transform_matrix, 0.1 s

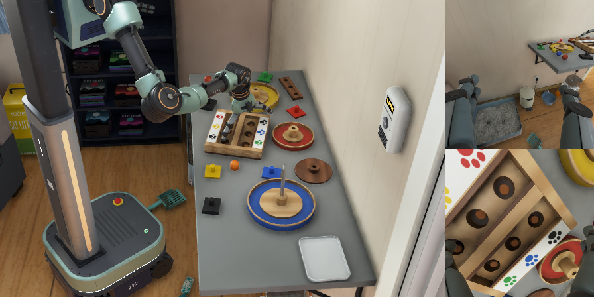R 419 -447 41, 21 -2 -98, 97 -7 21, 126, tips 0 -102 125, 12 99 131, -12 100 130. L 516 335 138, 61 -72 -34, -78 -62 -8, 126, tips 0 75 145, 12 -74 147, -12 -74 147. Base. Camera -654 -1602 1213, 50 60 -63, 77 -64 0
right matrix: 0.073 0.975 0.212 0.419 0.997 -0.070 -0.020 -0.447 -0.005 0.213 -0.977 0.041; gripper: 0.126; thumb: 0.000 -0.102 0.125; index: 0.012 0.099 0.131; middle: -0.012 0.100 0.130
left matrix: 0.153 -0.780 0.607 0.516 -0.312 -0.621 -0.719 0.335 0.938 -0.079 -0.339 0.138; gripper: 0.126; thumb: 0.000 0.075 0.145; index: 0.012 -0.074 0.147; middle: -0.012 -0.074 0.147
base: 0.000 0.000 0.000

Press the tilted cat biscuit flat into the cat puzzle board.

right matrix: 0.072 0.974 0.217 0.420 0.997 -0.069 -0.020 -0.446 -0.005 0.218 -0.976 0.055; index: 0.012 0.102 0.128; middle: -0.012 0.102 0.128
left matrix: 0.152 -0.780 0.607 0.516 -0.312 -0.621 -0.719 0.335 0.938 -0.080 -0.338 0.138
